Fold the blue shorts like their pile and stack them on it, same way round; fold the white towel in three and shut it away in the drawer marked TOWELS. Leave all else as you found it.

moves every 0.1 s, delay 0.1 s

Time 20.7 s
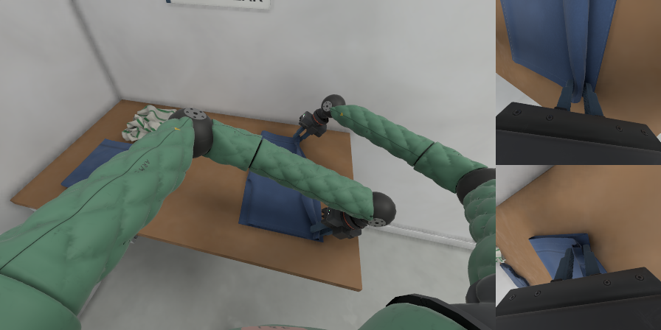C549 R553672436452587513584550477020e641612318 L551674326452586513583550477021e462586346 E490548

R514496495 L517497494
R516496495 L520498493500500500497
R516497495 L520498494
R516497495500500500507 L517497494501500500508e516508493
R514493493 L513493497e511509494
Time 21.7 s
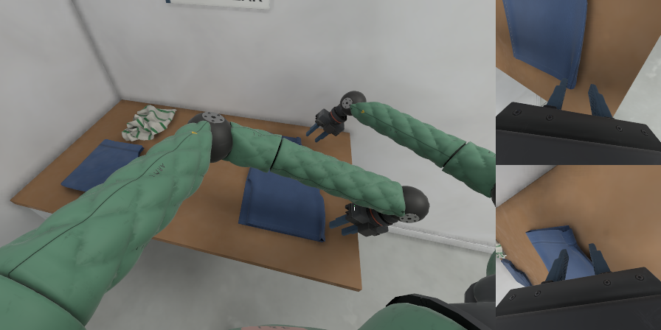C549 R566664429452586513583550477040e651605311 L564665325452587513583550477041e471587343 E490548

R502488493 L501486502
L500494500
hold
R499498499
R499498498500500499503
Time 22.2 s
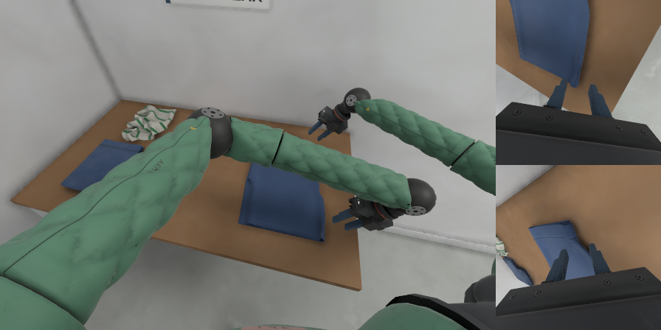C549 R567660427451586513583550477040e654603309 L565660326452586513583550477041e472584344 E490548

L498498500
R499497497500501500505 L496498501500501499504
R500497496499503499500 L493499503499503499500
R500498495498505498500 L489499505498505499500
R500498494497507498500 L486498508497506498500
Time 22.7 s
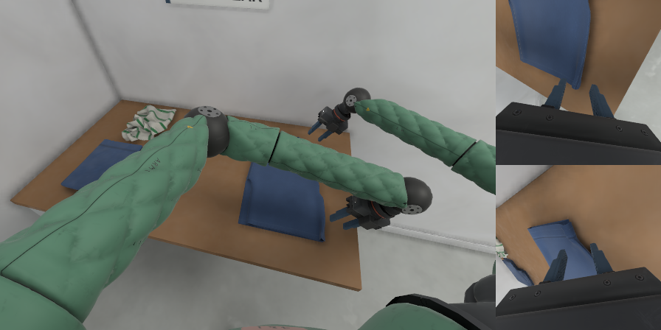C549 R567660426453587513583549474045e654602308 L563660327453587514583549474045e470583344 E490548

R500498492496509498504 L483498510496507497504
R500498490495511497500 L480498513496508497500e476493507
R500498489495511496500 L478498514496510496503
R500497488494512496500 L476498515495511496500
R499498487493513496505 L474499516494511496500
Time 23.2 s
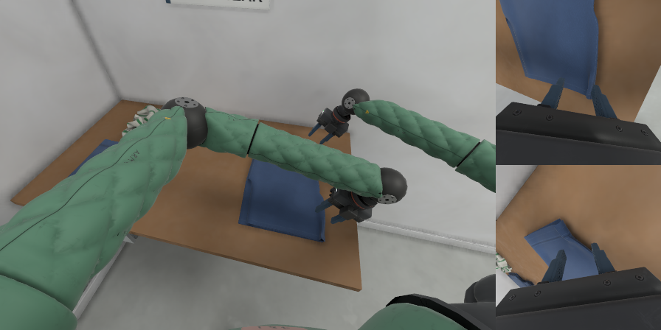C549 R567660421461591514578541453049e656600307 L553660335461591514580541456052e454580349 E490548

R499498486493514496500 L474498517494512496500
R499498485494514496500 L474498517494513496504
R500498484493515495500 L473499518494513496500
R499498484493515495504 L474499517494513495500
R499498485493514496500 L475499518493513495500
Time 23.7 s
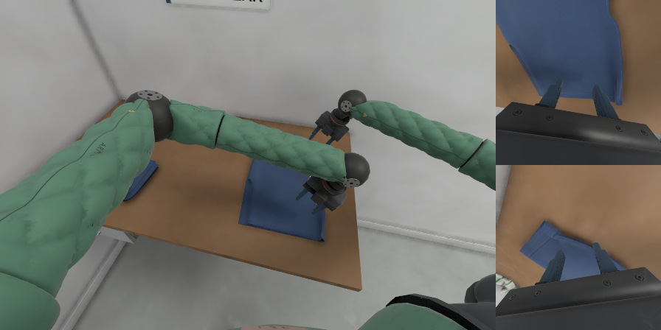C549 R567660414472595511565527429058e658599306 L540660345471595511570529434056e434577352 E490548

R498498484493514496500 L476498517493512496504e469495500
R499499484494513496500 L478498516494512496500
R498499484494512496504 L480498516495512496500
R497499484495512496500 L481500515496512496500
R496499484497513497500 L483500515497512497503
